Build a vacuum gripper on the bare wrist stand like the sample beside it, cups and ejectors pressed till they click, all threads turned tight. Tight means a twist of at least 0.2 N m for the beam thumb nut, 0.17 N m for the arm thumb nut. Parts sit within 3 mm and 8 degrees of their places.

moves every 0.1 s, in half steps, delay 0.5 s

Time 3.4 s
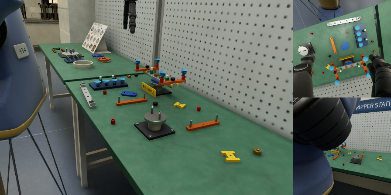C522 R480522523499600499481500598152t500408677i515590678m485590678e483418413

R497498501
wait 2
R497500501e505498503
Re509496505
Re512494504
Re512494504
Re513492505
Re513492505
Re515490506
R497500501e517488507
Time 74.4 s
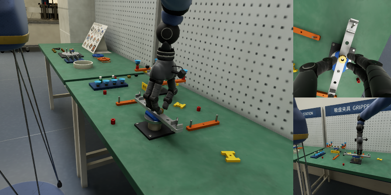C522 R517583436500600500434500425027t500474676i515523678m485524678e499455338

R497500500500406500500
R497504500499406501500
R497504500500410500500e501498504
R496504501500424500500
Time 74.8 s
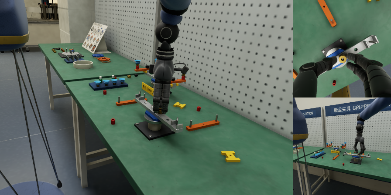C522 R517583436500600500501500400027t500474676i515523678m485524678e499454339

R496500501500442500500
R497498500500466500500
R497498500
hold
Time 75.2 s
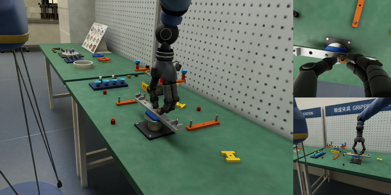C522 R516584435500600500566500425027t500474676i515523678m485524678e499453339

hold
Rt500504500i500496500m500496500
Ri500495500
R496498501499502499500t500504500i500495500m500496500
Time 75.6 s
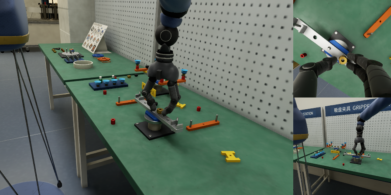C522 R516585435500600500592500461027t500474676i515523678m485524678e499453340

Rt500504500i500495500m500496500
R497496500500502500500t500504500i500499500m500496500
R497496500500504500500t500499500m500496500
R497498500500510500500t500499500m500495500
R496498501500518500500t500504499i500496499m500498500
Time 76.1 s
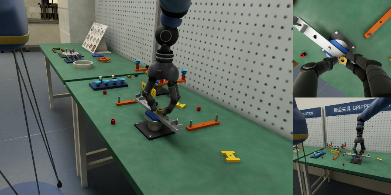C522 R516585435500600500592500461021t500477676i515521678m485521678e499453340

R497496503500538500500t500512496i500491497m500494497
R497496503501558499500t500515495i500488496m500491496e497502497
R497498503501574499500t500515494m500490495
R499496501500586500500t500516493i500487495m500489495
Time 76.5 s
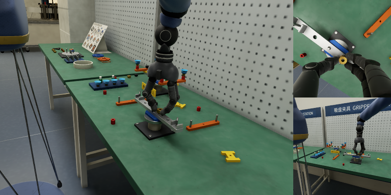C522 R516585435500600500591500459017t500479677i515519679m485518678e500453340

R499496501500592500500t500517492i500485494m500487495e499508499
R500496503500594500500t500518492
R500496503501594499500
R500496500501594499500i500485494e497506497
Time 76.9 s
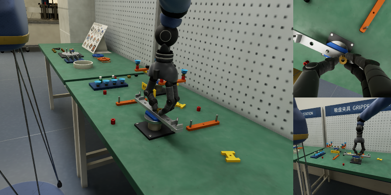C522 R516585435500600500577500436014t500481676i515518678m485516678e499453340

R500496500500594500500
R500496500500594500500
R500496500500594500500
R499496499500596500500e499504496
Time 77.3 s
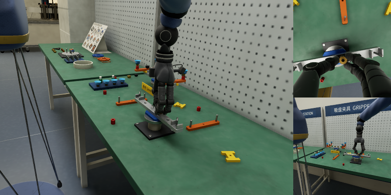C522 R516585436500600500519500402012t500482676i515517678m485515677e500455340

R499496499501598499500
R499496499500598497500
R497496497500596500500e497502494
R497496497500596500500
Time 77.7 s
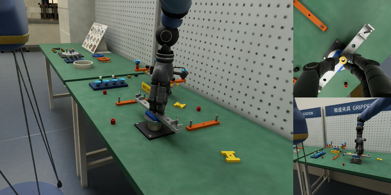C522 R517585436500600500451500413012t500481676i515517678m485515677e499456339

R497496497500596500500
R496496498500596500500
R496496498500594500500e497502494
R494496497500592500500
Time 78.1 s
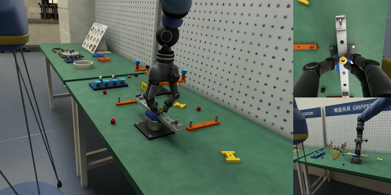C522 R517585436500600500405500469012t500481676i515517678m485515677e499457338

R494496497500594500500
R493496498500594500500e496504493
R493496498500592500500
R494496500500592500500
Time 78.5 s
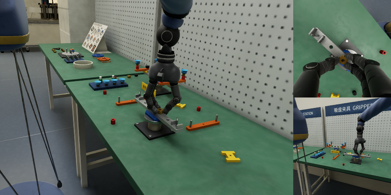C522 R517585435500600500408500540012t500481676i515517678m485515677e498459338

R494496500500592500500e497506497
R493496501500594500500
R493496501500594500500
R493496501500594500500e499502499
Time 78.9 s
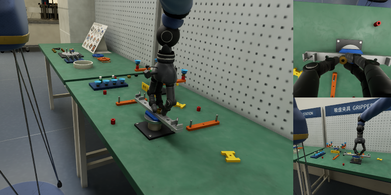C522 R517585435500600500457500590012t500482676i515517678m485515677e498459337

R494496503500592500500
R494496503500592500500
R494496503501592499500
R494496503501588499500e496504496
